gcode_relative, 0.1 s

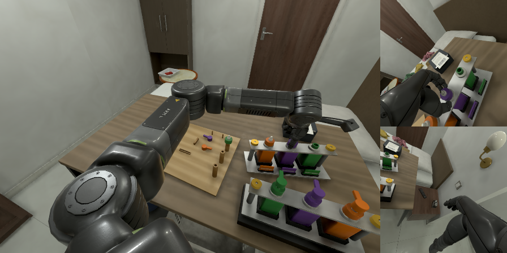R 365 -335 1191, 0 0 -100, 100 0 0, 96, tips 15 -12 123, 21 106 124, 4 106 125, -13 107 122, -28 104 102. L 602 196 979, 0 0 -100, -97 -26 1, 33, tips 15 -23 124, 23 -71 125, 6 -71 125, -10 -40 66, -21 -39 60. Base. Head 54 37. Camera 62 70 1397, 44 65 -62, 81 -59 -3

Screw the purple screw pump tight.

T1 G91 G1 X0.2 Y-0.3 Z-0.1
T2 G91 G1 X0.9 Y0.6 Z0.9 A0.3 B-0.4 C11.6 S28.1
T2 M100 (thumb) -0.1 -4.2 0.0
T2 M100 (index) 0.0 4.0 0.0
T2 M100 (middle) 1.0 2.5 -0.1
